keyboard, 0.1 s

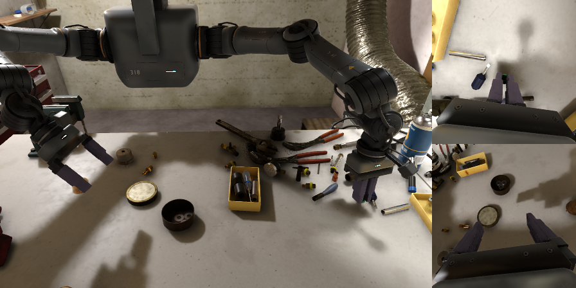R -303 424 528, 66 74 -13, -18 0 -98, 94. L 360 507 516, 5 100 -8, -97 3 -23, 12. Base. Camera 555, -1 55 83, 100 2 0

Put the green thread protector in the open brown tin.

L> a13 r10 s1 x2
